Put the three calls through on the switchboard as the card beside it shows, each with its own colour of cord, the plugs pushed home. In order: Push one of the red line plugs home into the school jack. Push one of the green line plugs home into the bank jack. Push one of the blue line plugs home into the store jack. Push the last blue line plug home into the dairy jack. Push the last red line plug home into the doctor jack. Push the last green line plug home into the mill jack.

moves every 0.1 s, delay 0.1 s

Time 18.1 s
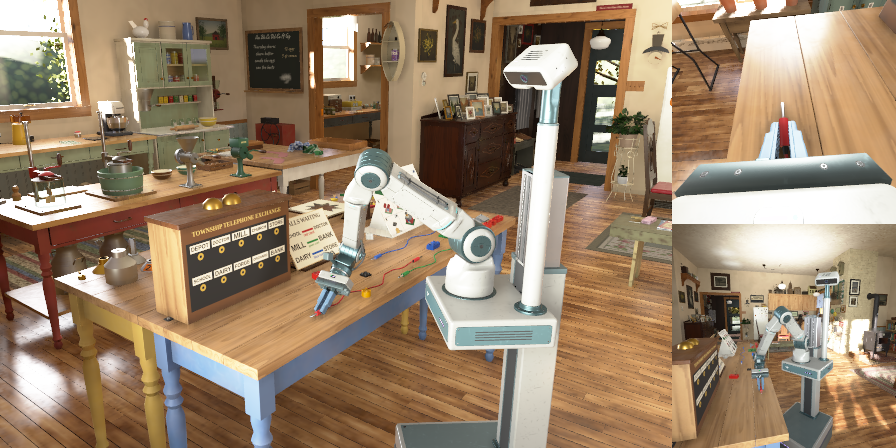C515 R489678646455566440420500560012e530564638

R499475499500501500500
R498466499500503501500
R494456499499508502500e534466495
R491449498498514502500e543462493
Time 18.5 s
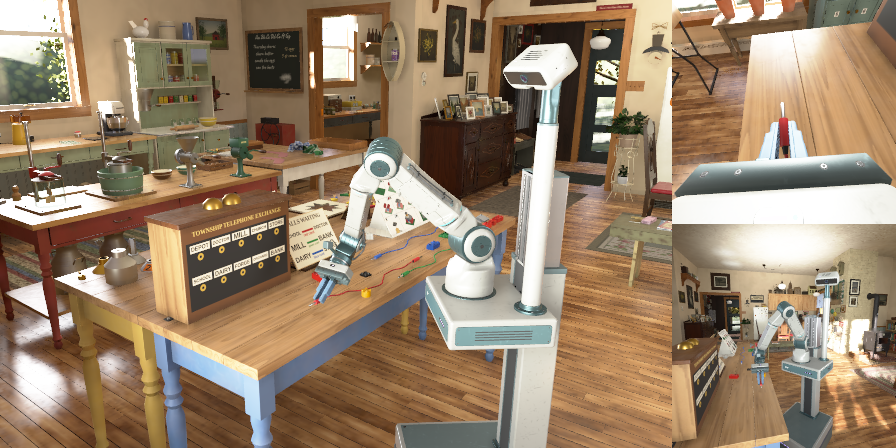C515 R488666646453566441422499562012e537556638

R488447496497517502500
R486447496498519503500
R483448496498519503500
R481449494498519502500
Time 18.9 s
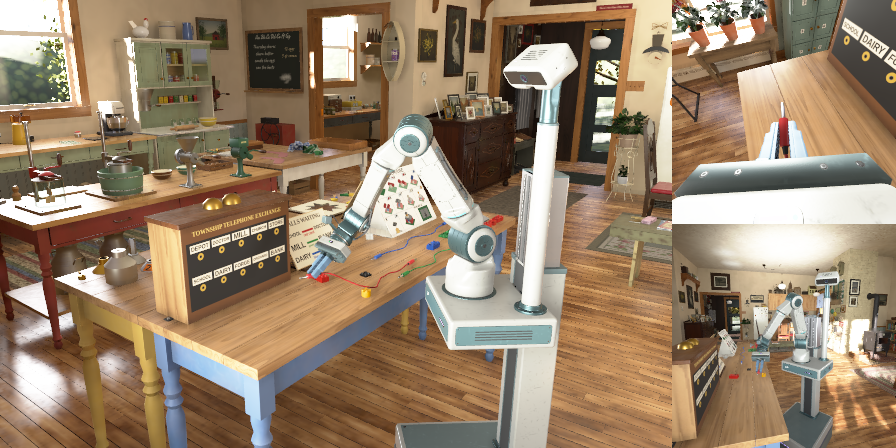C515 R482644645437562453440500580012e557540636

R477451493499519502500
R474453491499520502500
R470456489500520502500
R466461487500520502500
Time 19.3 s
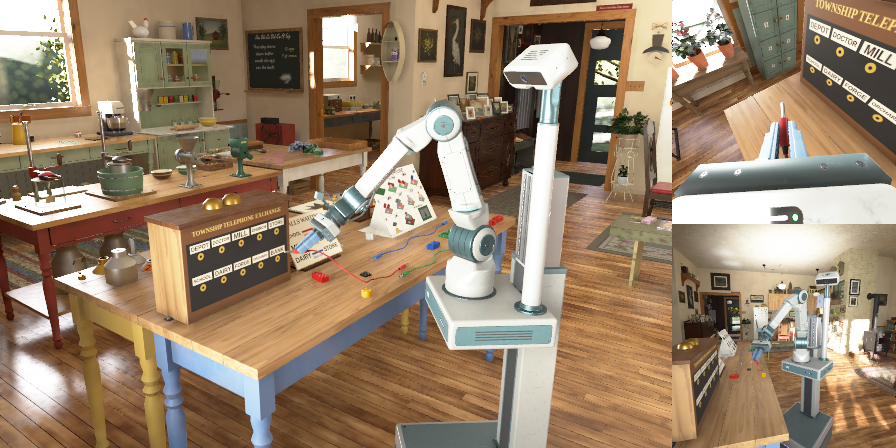C515 R472623641425559471465501594012e578530639

R460468486500520501500
R456477484500520501500
R453490483501520500500
R452502483501519499500
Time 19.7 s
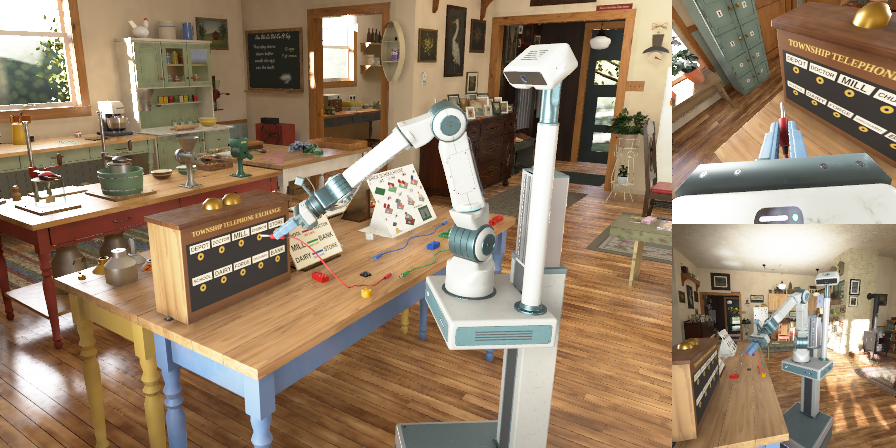C515 R453611633419559497496500600012e576531633

R453514486500519499500e456524477
R456525488500520499500e454530473
R461534490500520498500e454535470
R465539493500519498500e454539472
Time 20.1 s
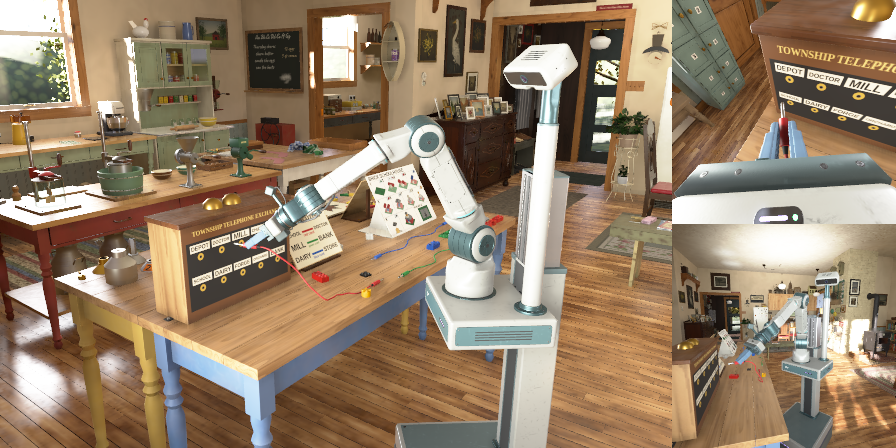C515 R437618628422560517521500598012e562539627

R469543496500519498500e456542476
R473546498499519497500e458545481
R475548501498518497500
R477547504498517497500
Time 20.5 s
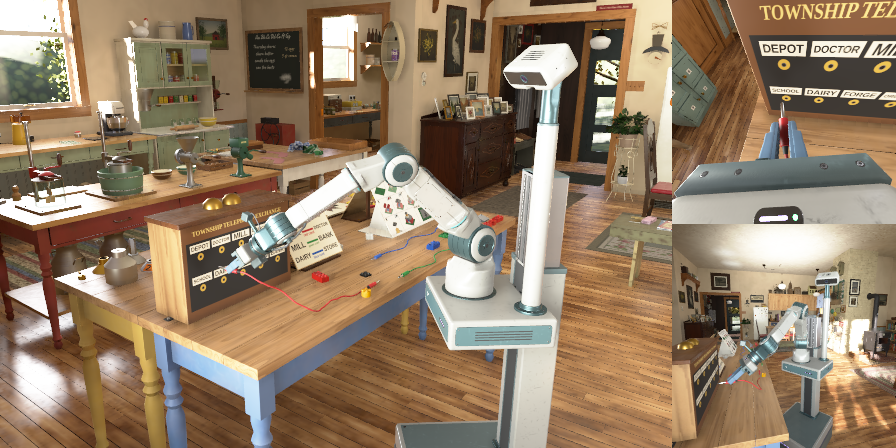C515 R423640626434564539551500586012e539562615

R479541507499512498500
R481533509500507499500
R485520509500503500500
R489510507
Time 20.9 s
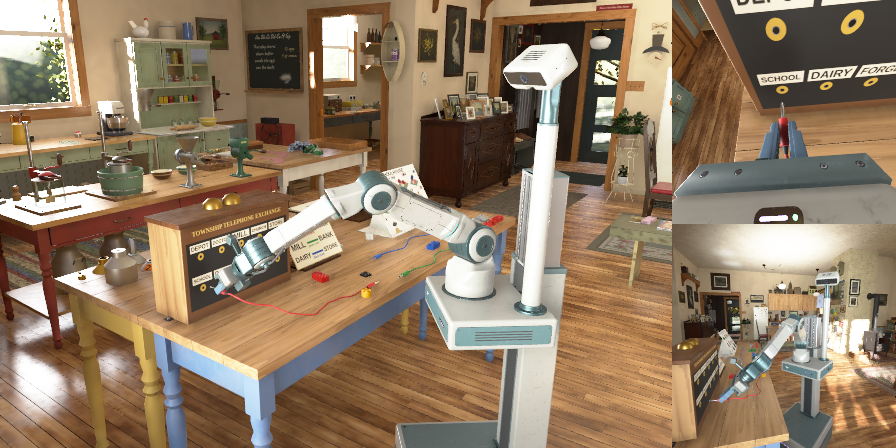C515 R415654630441566546561499579012e528577615

R495502504
hold
hold
R500500500
hold
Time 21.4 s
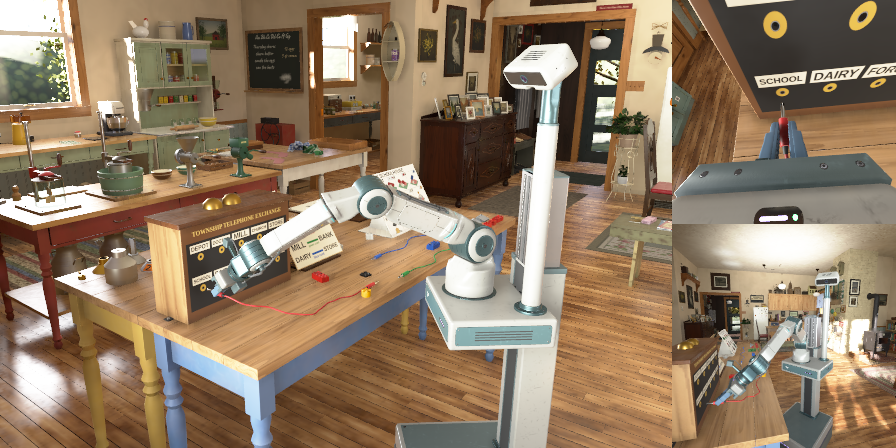C515 R413655631441566546561500579012e527579616

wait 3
R497500504
R494500507
R493500508
R494500506
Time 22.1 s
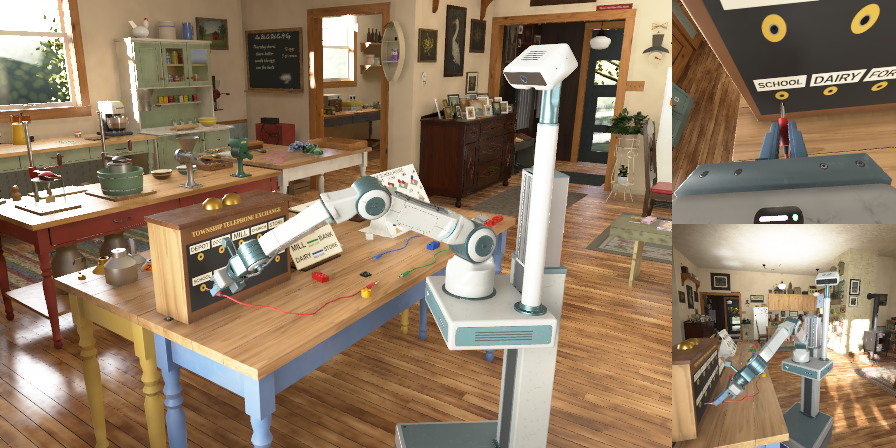C515 R411655633441566546561500579012e526580618

R494500505
R494499505
R493499506
R492500508
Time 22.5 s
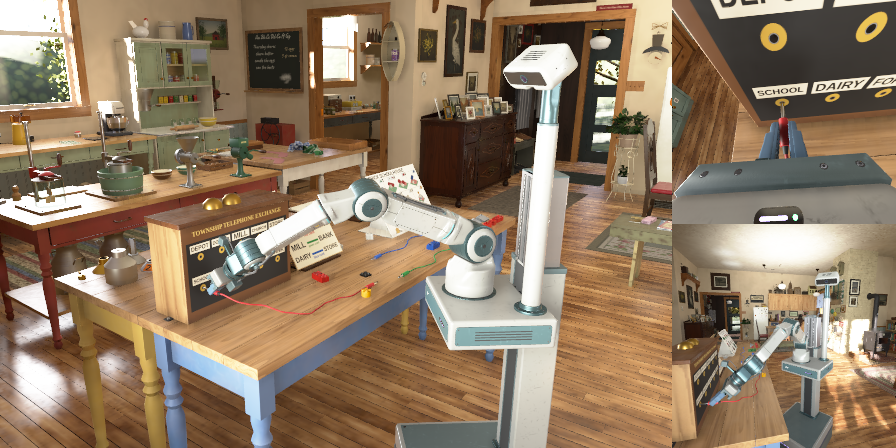C515 R409655635441566546561500579012e524582620

R490500509
R491500509
R491499510
R491499510
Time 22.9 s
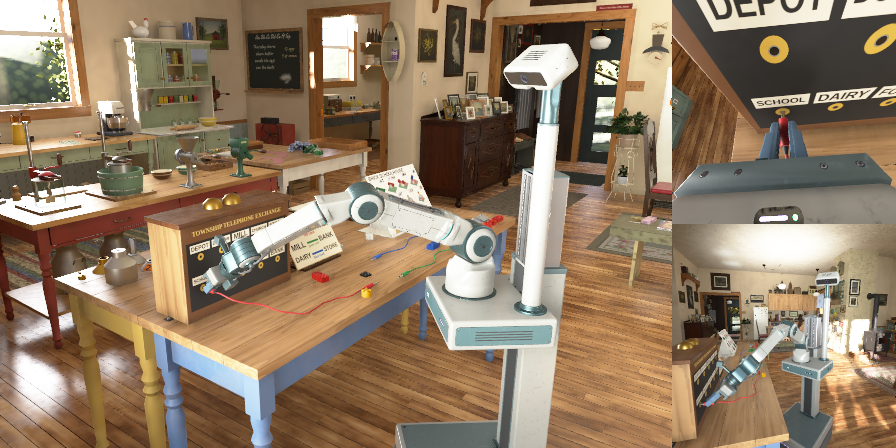C515 R406655637441566546561500579012e522584622

R490499511
R490499512
R492499511
R493499510
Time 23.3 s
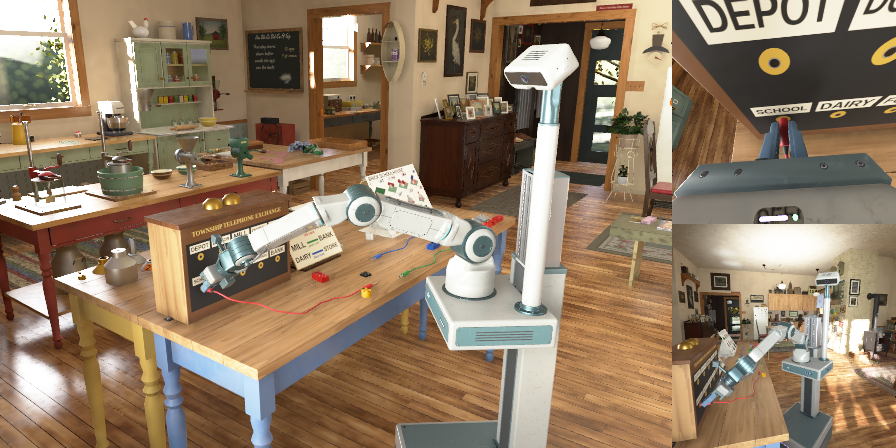C515 R404655639441567545561500579012e520586625

R493499511
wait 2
R496499507
R499499504
R500499502
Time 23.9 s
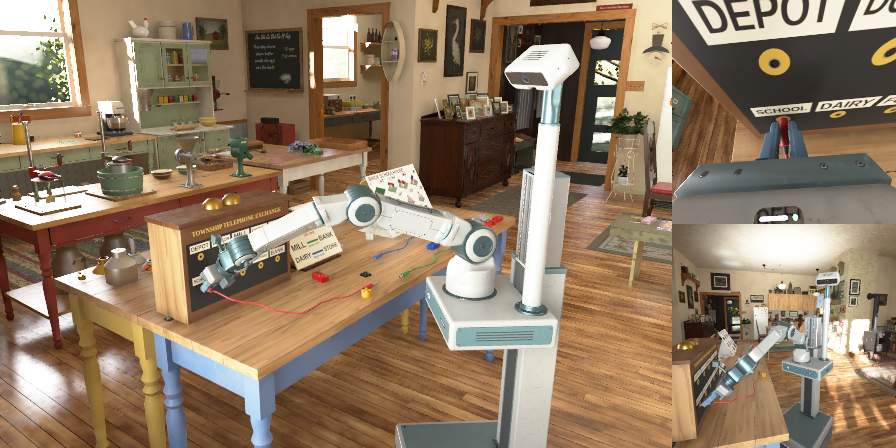C515 R404655639441567545561500579012e520586625

R502499500
R502499500
R502499500
hold
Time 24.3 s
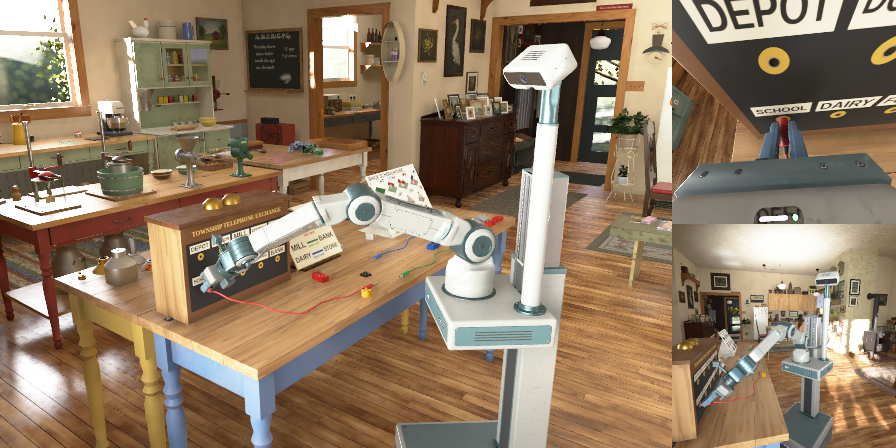C515 R404655639441566545561500579012e521586625

R502499499
R501499500500500500500 B500500500
hold
hold
hold
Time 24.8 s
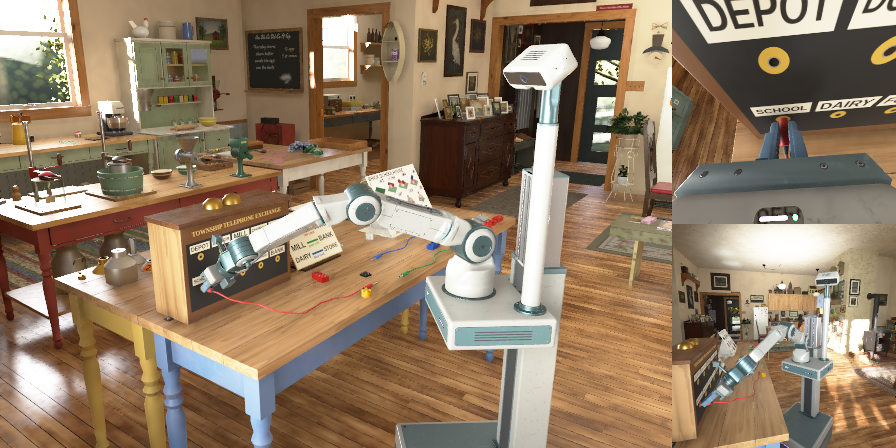C515 R404655639440566545560500580012e520586625

R500499500500500500500
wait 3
R500500500500500500516
hold
hold
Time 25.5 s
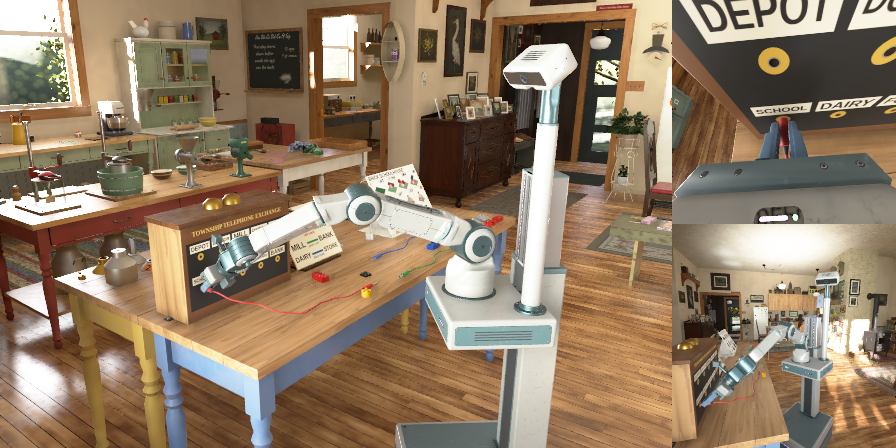C515 R404655639441567545560500580028e520586625

hold
hold
R503497498
R507493496
R515488495
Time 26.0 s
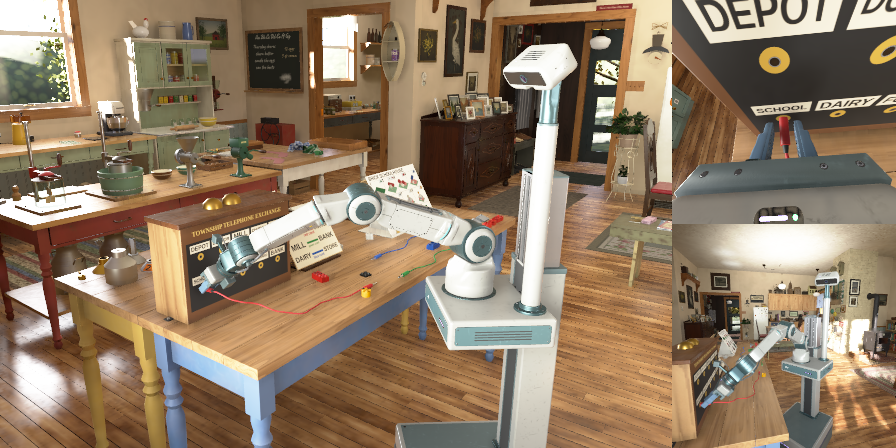C515 R405653638441567545560500580028e521584624

R525486497
R536484502500499500500
R545486509500496499500
R550490515499492498500
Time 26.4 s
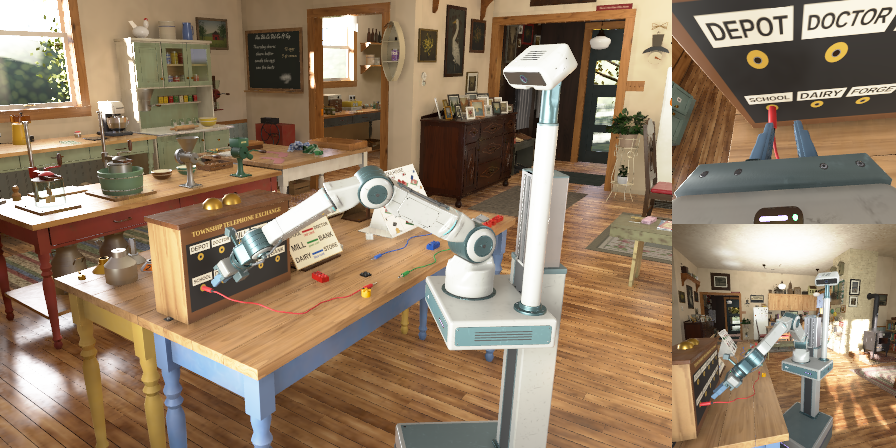C515 R416648638440566544559500581028e528573622

R551494520498489496500
R551497522497487495500
R551499523497486495500
R551501524498486495500
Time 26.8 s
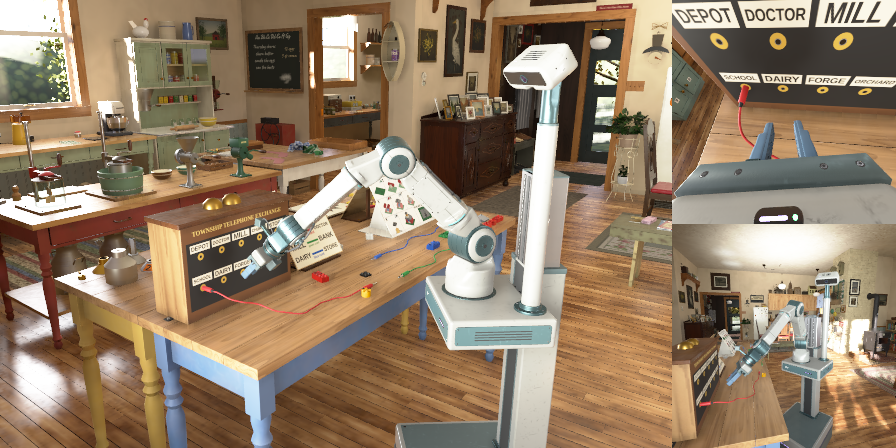C515 R437645646436570532545500590028e543553625

R550501524499487496500
R549502525499487496500
R549502525499486496500e523484505
R548503527499486496500e520484514
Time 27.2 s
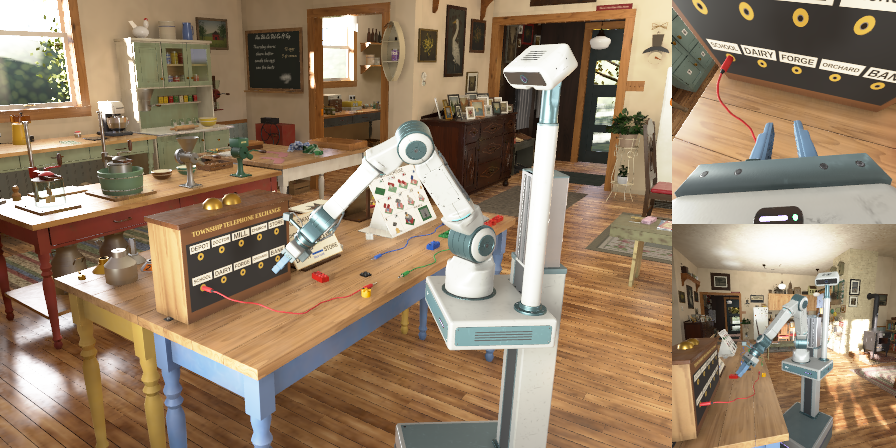C515 R458646657436574517526500597028e556543626

R548503530499486497500
R548503528499486497500
R547503529500486498500
R546503530500486499500
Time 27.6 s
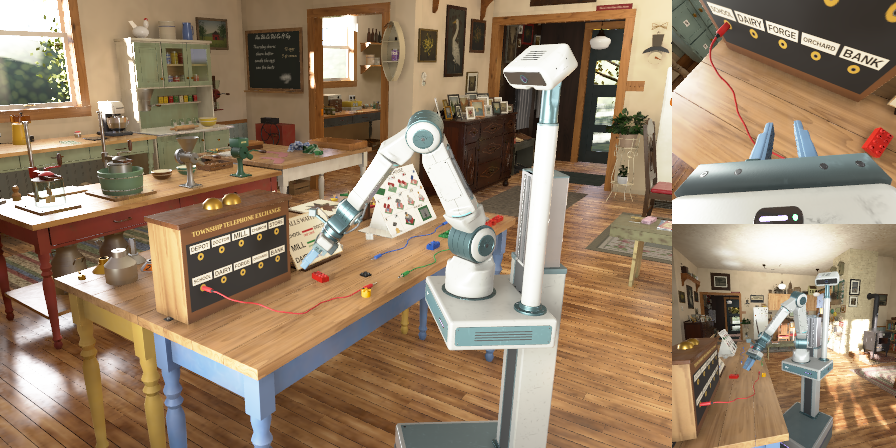C515 R478646669436577503505500600028e564537633

R546504529500486499500
R546504529500487499500
R546504530500487500500
R545504530499486501500
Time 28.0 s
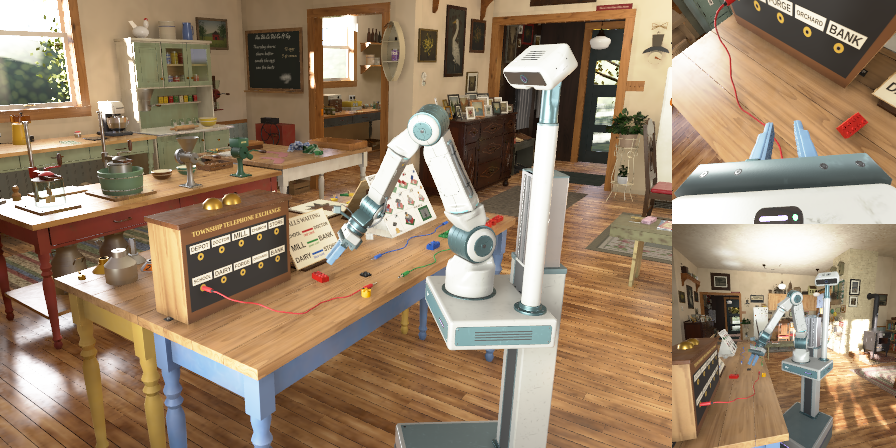C515 R498648682437577491485499599028e568533643

R545504531499486501500
R545505531499486502500e482509526
R544505531499486502500
R544505531499486502500
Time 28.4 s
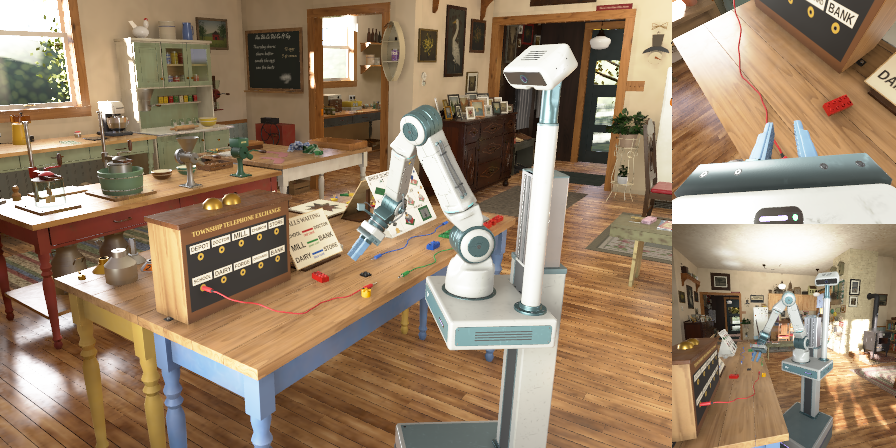C515 R519650696439575476463500593028e562536658

R544505532498486503500
R544506532498486504500
R543508533497486504500
R543508533497486504500
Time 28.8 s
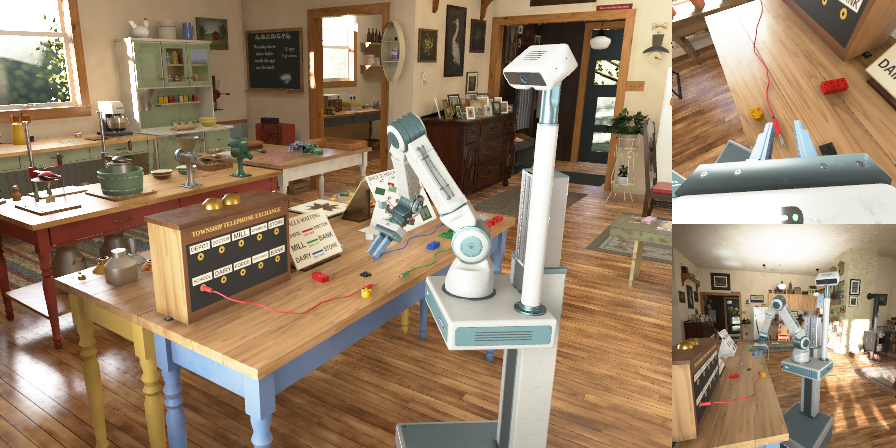C515 R535652708441572463447500585028e556542672

R543508533497486504500e494530555
R543510532497486504500
R543512533496486504500
R542514533496487503500
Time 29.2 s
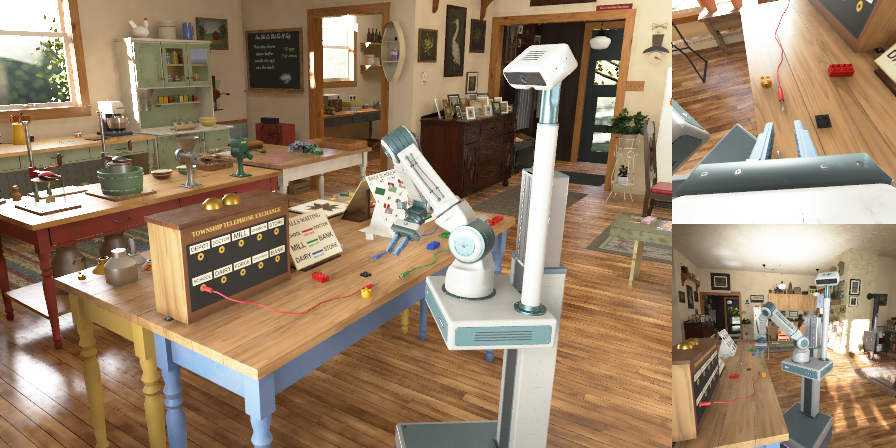C515 R556656724446565446429500570028e555558701

R540518532496488503500
R532522526497491502500
R522527520498495501500e507533531
R512524510500498501500e502525519
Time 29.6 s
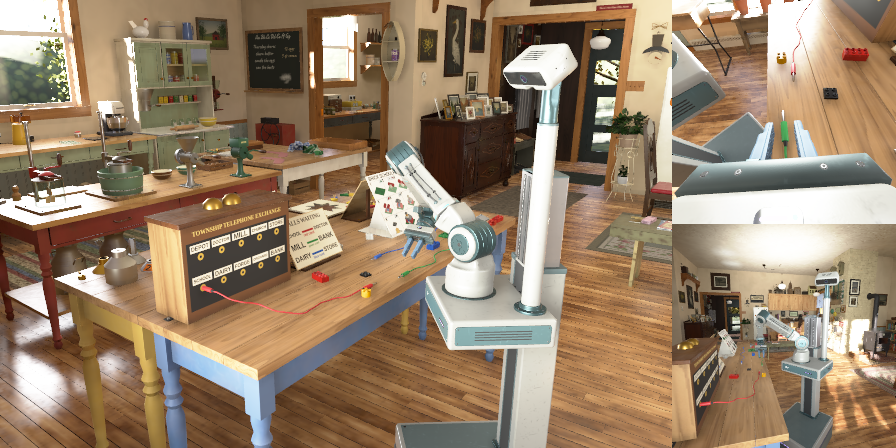C515 R569664735452561437420500561028e559569716

R503518502
R500510499
R499504499
hold
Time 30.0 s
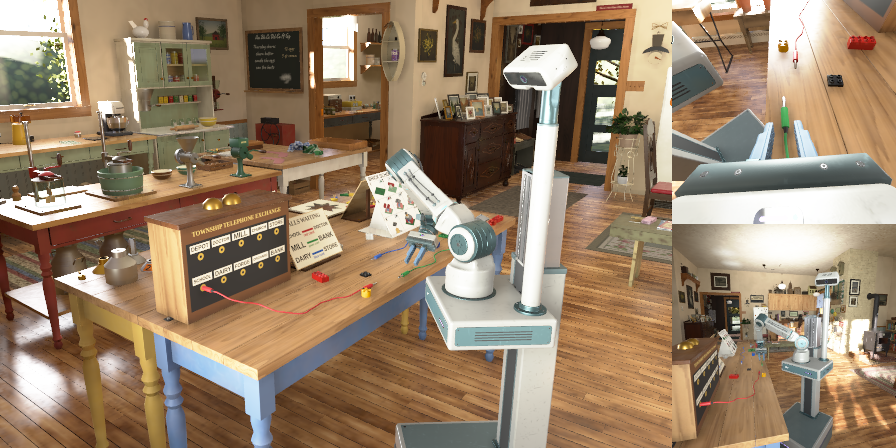C515 R570671736452560436420500560028e560576722

hold
hold
R497501497
R493502492
R490504488500500499500
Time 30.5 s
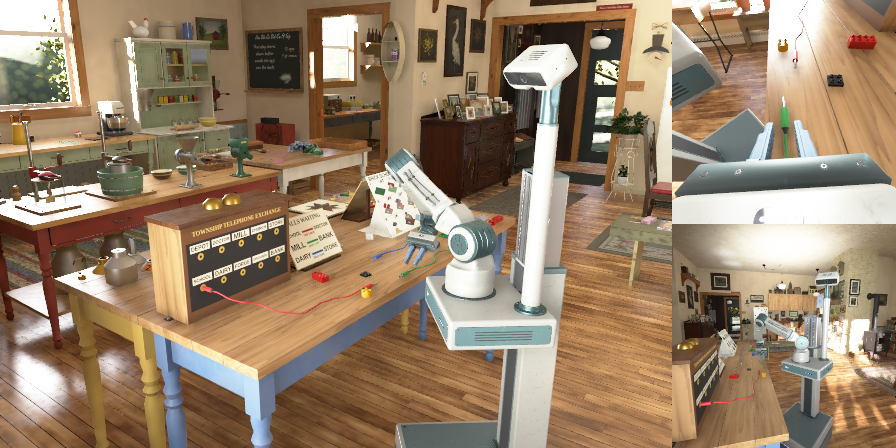C515 R569671735452560436420500560028e559576721

R489506487
R489509488
R491511489
R494511493
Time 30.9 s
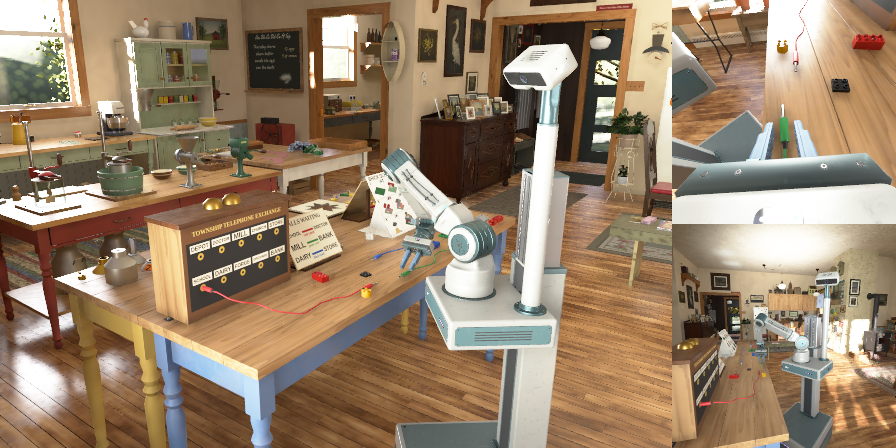C515 R565675730453561436420500560028e555576718

R497510496
R499507498
R500505499
hold
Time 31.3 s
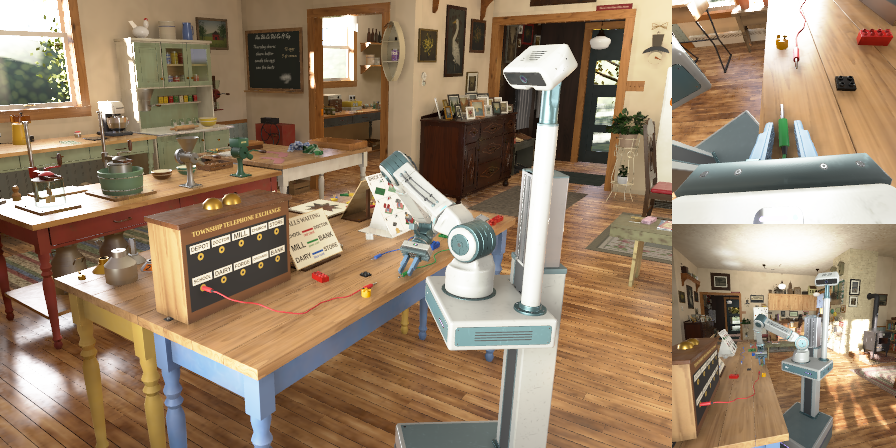C515 R564678729452561436420500560028e555578719

hold
R500501500500500500472
hold
hold
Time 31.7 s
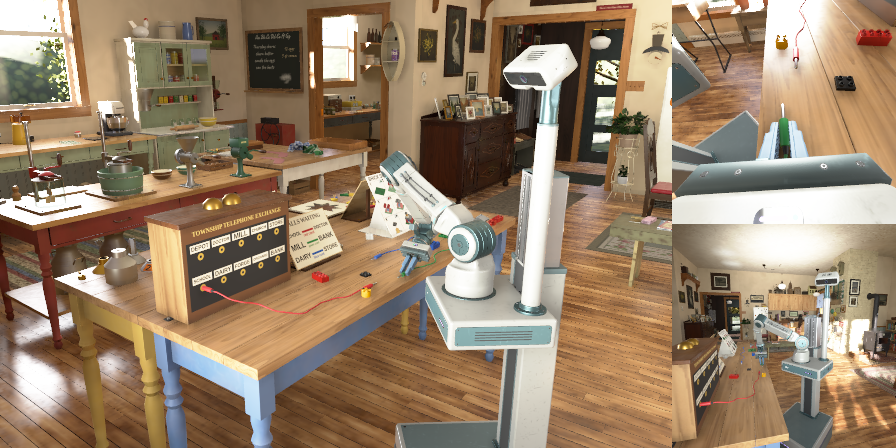C515 R564678729452560436420500560012e555578719

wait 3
R500496499
R498490498
R492480494500502499500
R485473490501504499500
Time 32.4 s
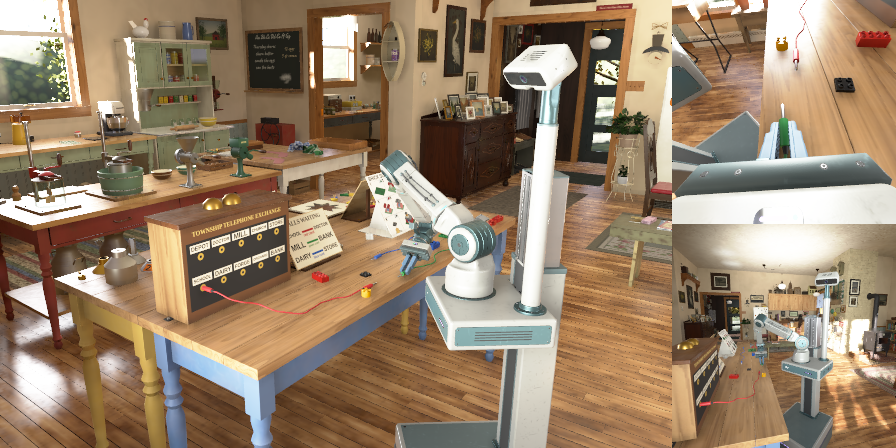C515 R563675728452561437420500560012e555574716

R476470487503509498500e492468467
R470473485504514497500
R467478483504517496500
R467481483504518495500
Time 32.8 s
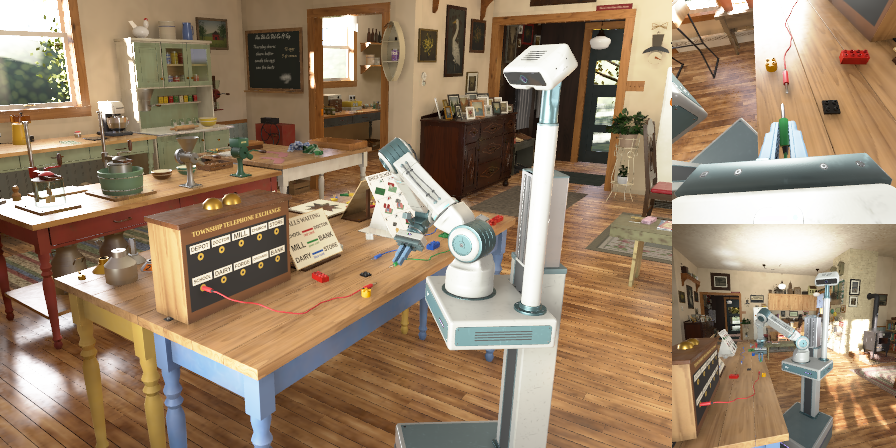C515 R553664723446565447430500572012e552559700

R466484483503518495500
R465486483503518495500
R464488483503519496500
R463489482503519496500e507476450
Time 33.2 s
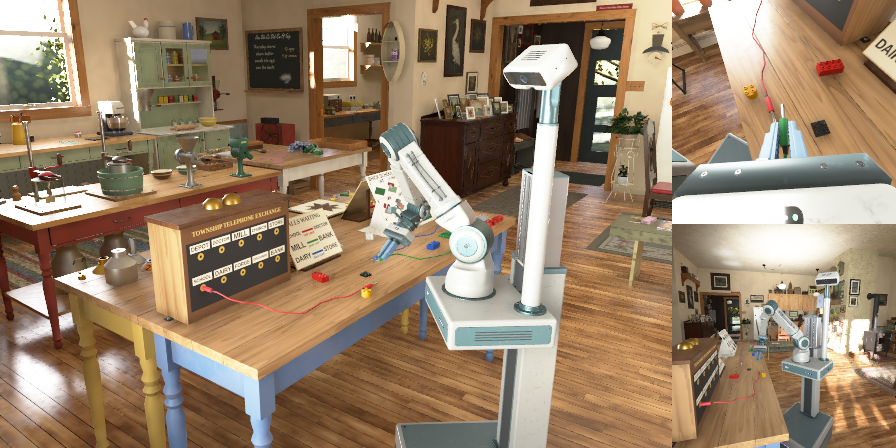C515 R538657715439572466452501588012e553546680

R463491482502519497500e509479452
R462492482501519498500
R462493483500520499500
R461494483500520500500
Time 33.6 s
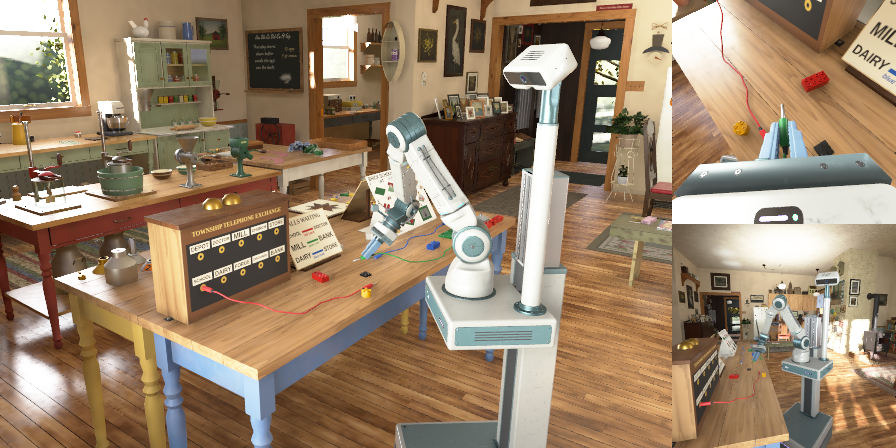C515 R522653707435575485478500598012e558538661

R461496483500519501500
R460497483501519502500
R460497485501519502500e500500469
R460498485501519503500
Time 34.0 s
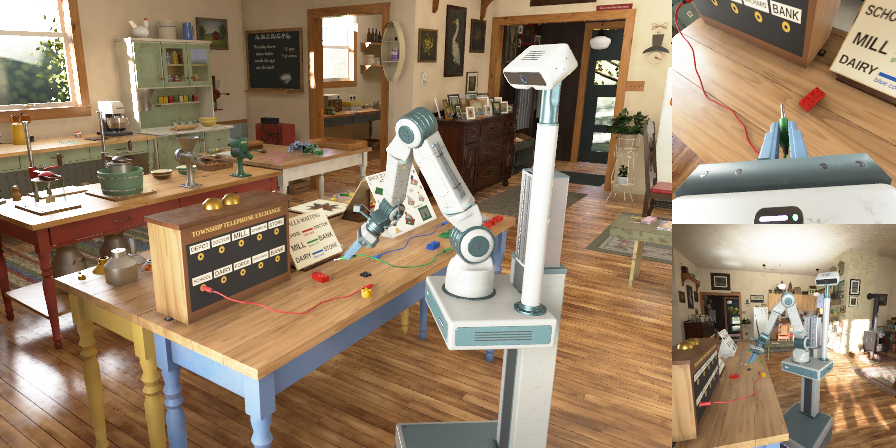C515 R505652700433574504506500600012e561536648

R460500487501519505500
R460501489502519506500
R460502491502519506500
R460502493503518506500e475529449
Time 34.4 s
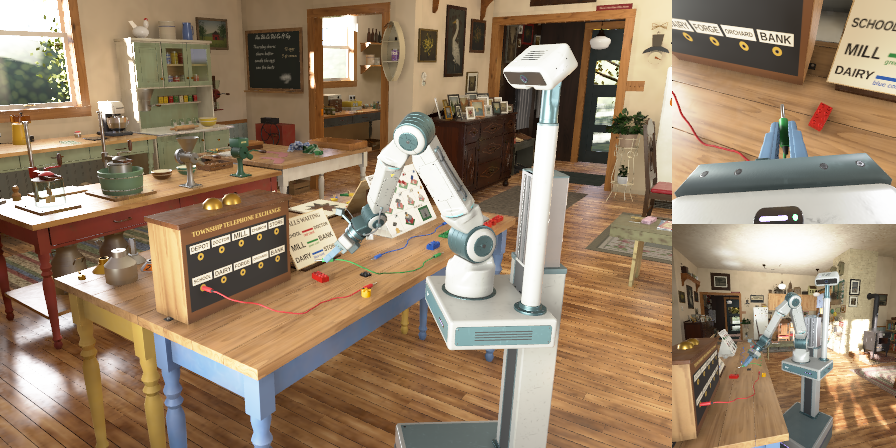C515 R488652695432569524533500594012e555542633

R460503497504518506500e472540442
R459503500504517506500e473547443
R461503506503514505500e475544460
R465503511502509504500e477536479
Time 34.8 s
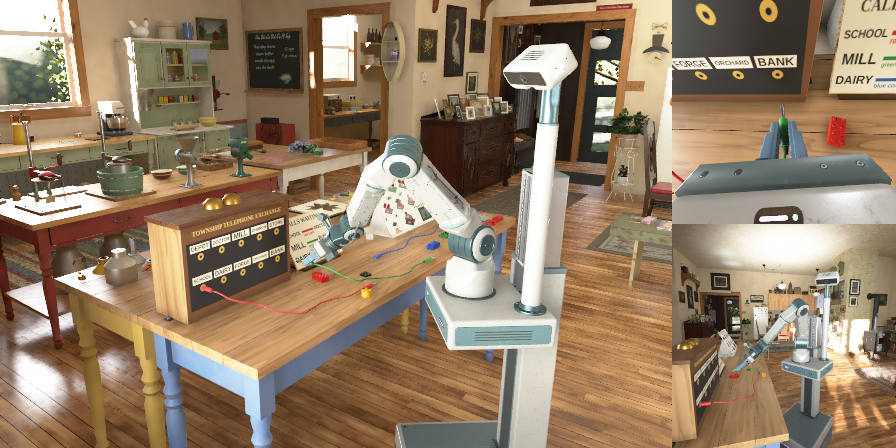C515 R474653693435563542554500584012e546555616

R475502512502504502500e482523494
R485501510e489512501
R494500506500500500500e495504502
R499500502
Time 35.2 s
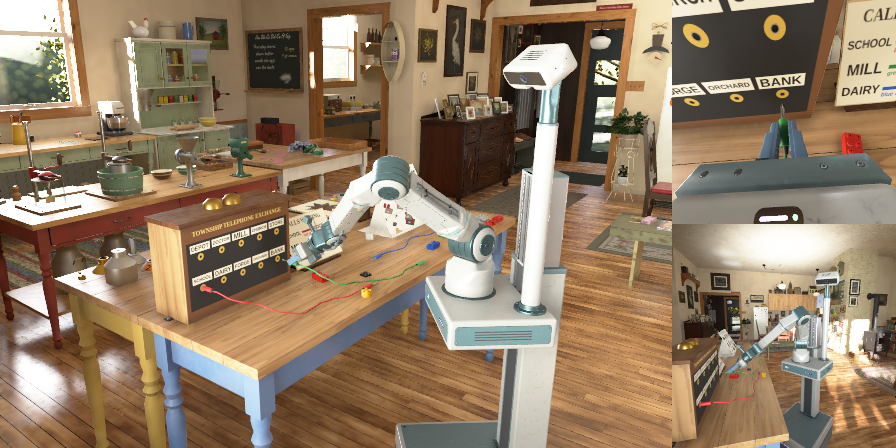C515 R462654697436560548560500580012e539565611

hold
hold
hold
hold
hold
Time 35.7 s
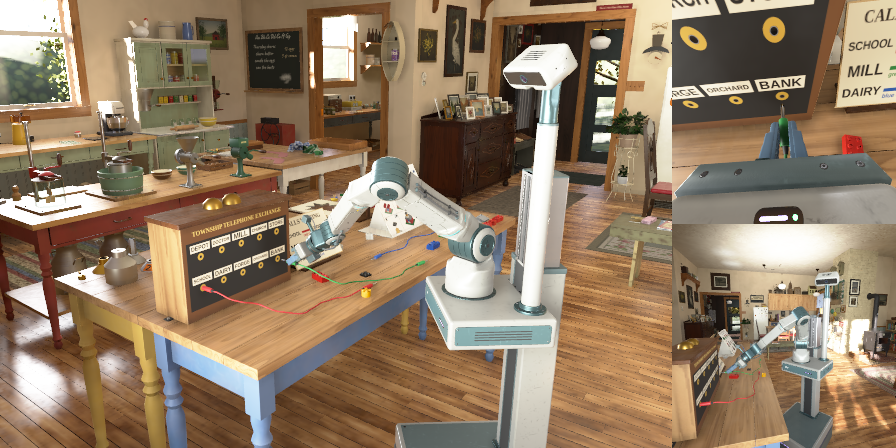C515 R462654697437560548560500580012e538565611

hold
R496500503
R493500506500501500500e495504503
R491500508e493506503
R492500507e493506503
R491500508e494505505
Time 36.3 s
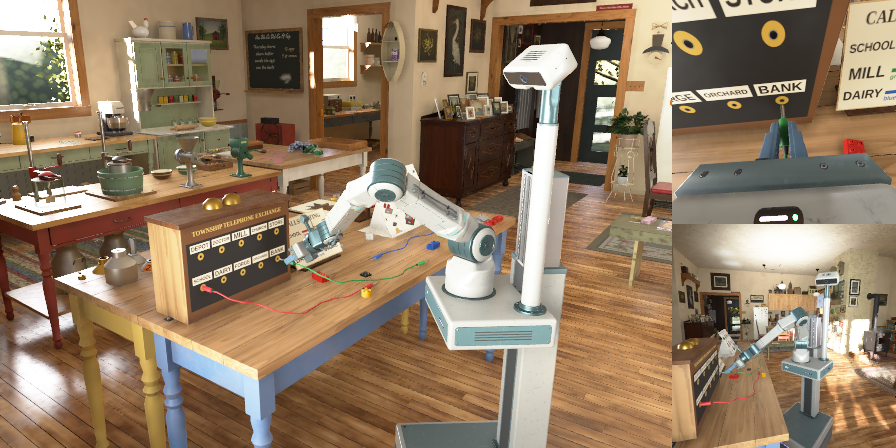C515 R459654699437561549561500579012e536567613

R490500508e494505506
R490500508e494505506
R491499508e493504506
R490499509
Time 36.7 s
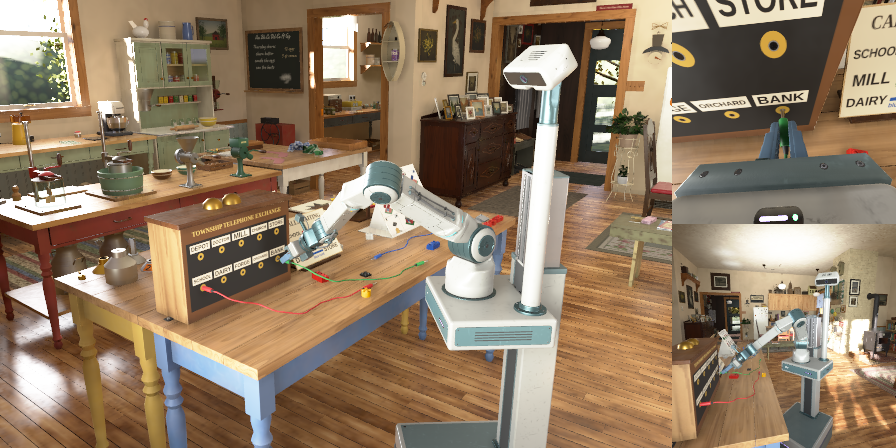C515 R456655702437561548561500579012e534569615

R489500509
R489500510
R489500510
R491500509
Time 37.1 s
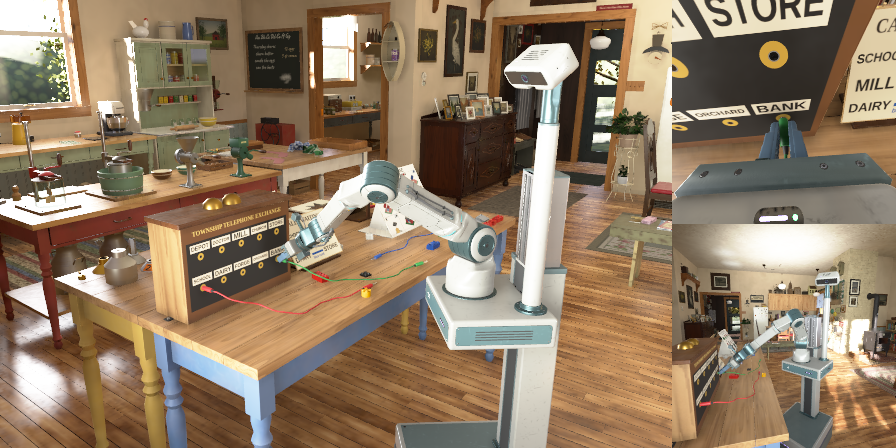C515 R453655704437561548561500579012e532569618

R491500509
hold
hold
R494499506
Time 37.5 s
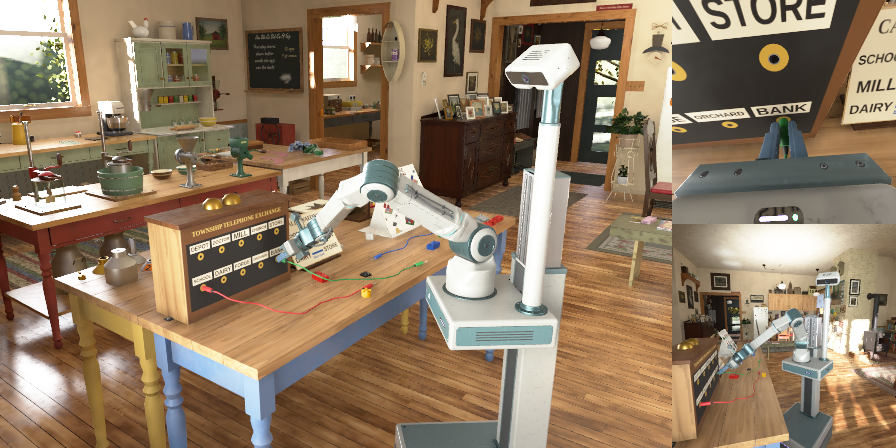C515 R453655704437562548561500579012e532568619

R497499504
R500499502
R502499500
R502499500
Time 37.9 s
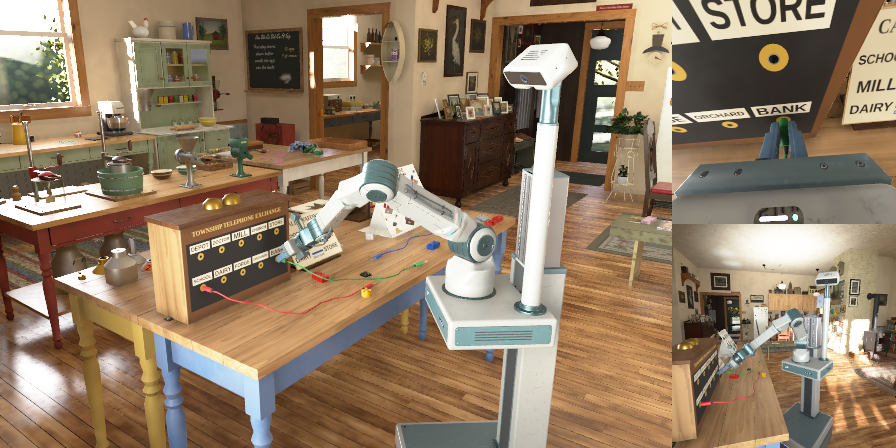C515 R453655704437561548561500579012e532568618

R502499500
hold
hold
R501499499501501500516
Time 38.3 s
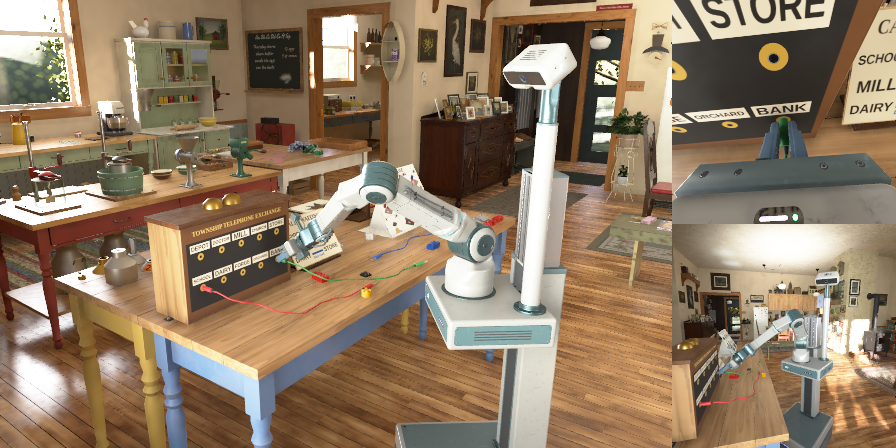C515 R453655704437561548561500579012e532569617

hold
R502499500
hold
R502498500
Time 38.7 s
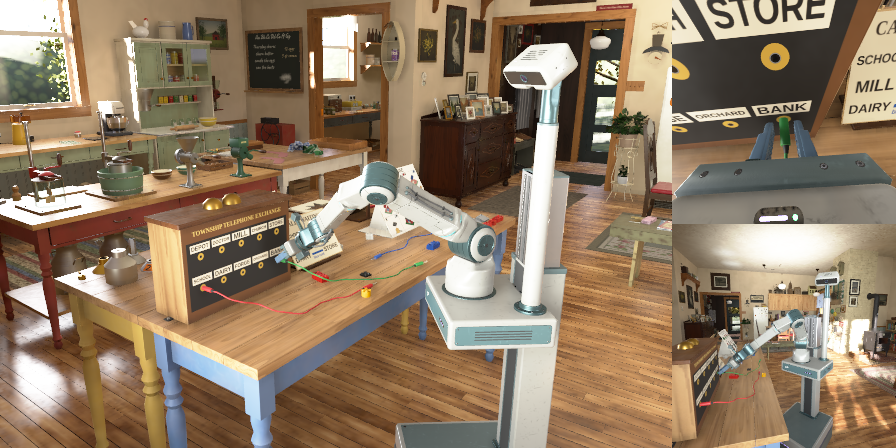C515 R453654704437560549561500579028e532569617

R505495497
R513489495
R523484495499499500500
R533484498498496498500
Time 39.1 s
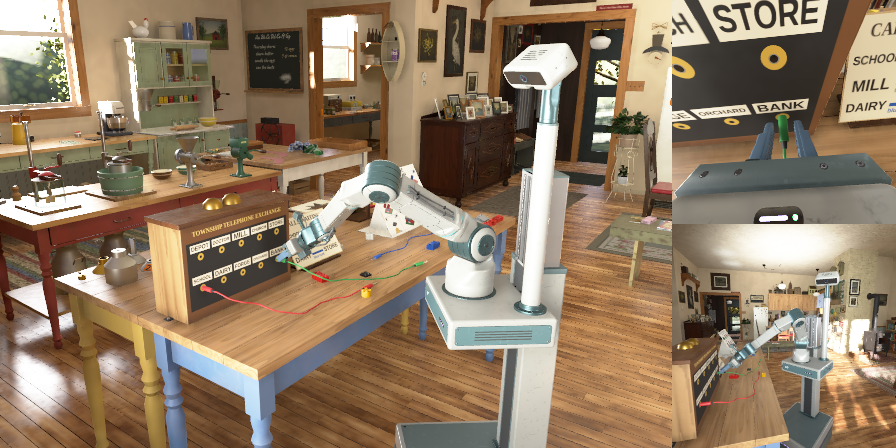C515 R457651703437560549561500579028e537565615

R541487505497491495500
R542492512495487493500
R541495517495484492500
R538498520495483491500
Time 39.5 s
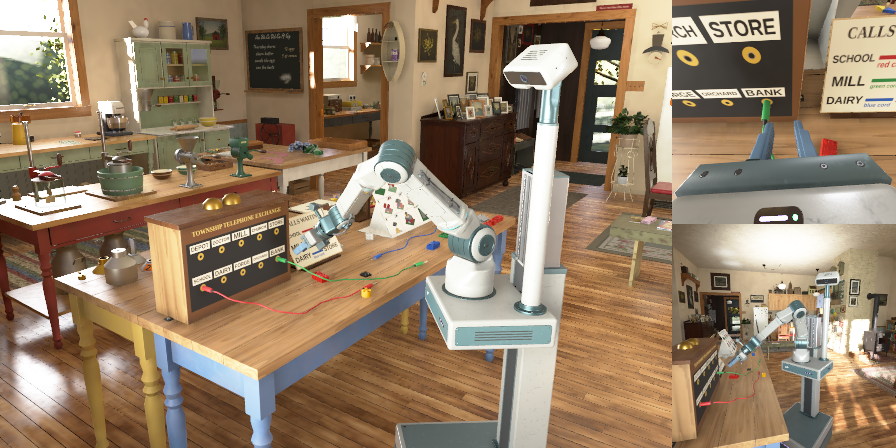C515 R471647705436566539552500586028e544553622

R536500521496483491500e513480545
R535501523496483491500e507489539
R535502524497482492500
R535502527498482493500
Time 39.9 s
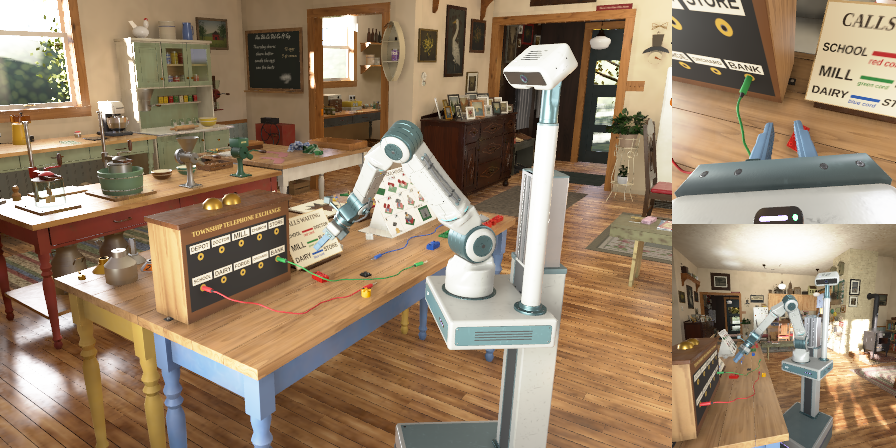C515 R487646714437576519529500596028e549544641

R535504529499482493500
R534505531499481494500
R534505533500481495500
R534504534500481497500
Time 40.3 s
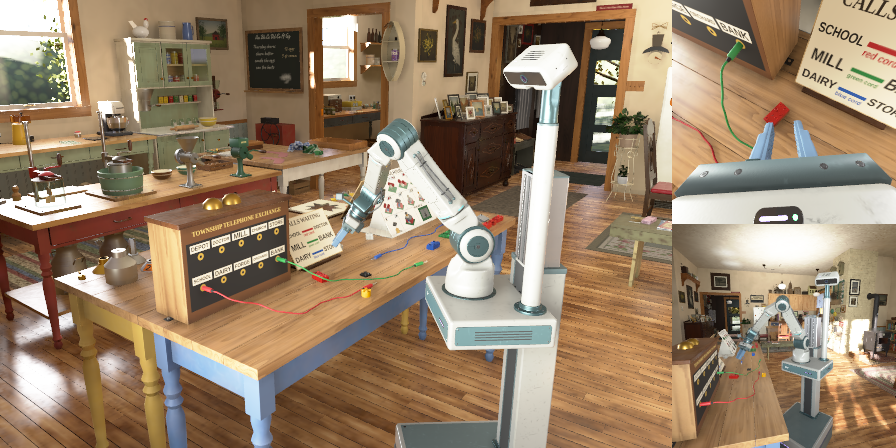C515 R503648728443582500499500600028e546546661

R533505534500480499500e491518545
R531506535500480500500
R530507536499481501500
R530506535499481503500
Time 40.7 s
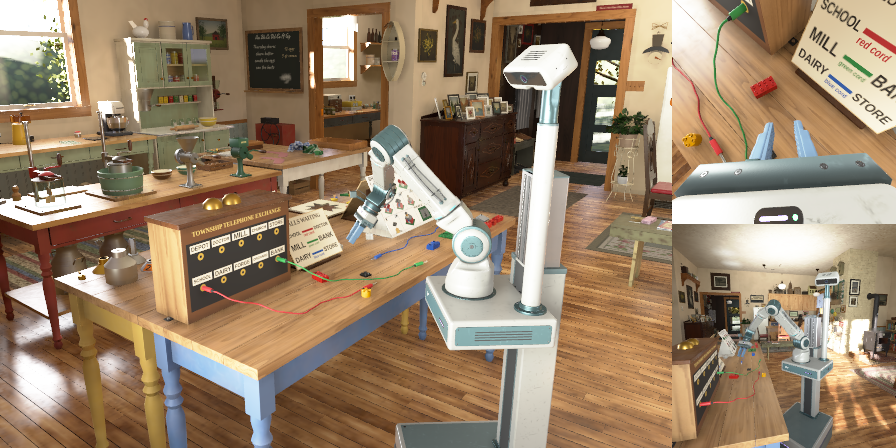C515 R516650742447583484470500595028e544554681

R529507535498481504500
R527508535497482505500
R526509535497482506500
R526509534496482506500e515536551
